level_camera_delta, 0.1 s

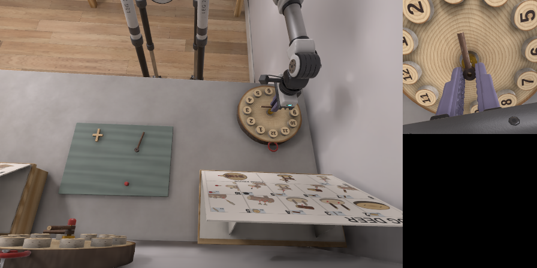R 306 698 407, -1 100 1, 0 -1 100, 15. Base. Camera 1558, 5 92 38, 100 -5 0

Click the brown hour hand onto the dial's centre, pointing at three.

R500512500500500500492 B500500500
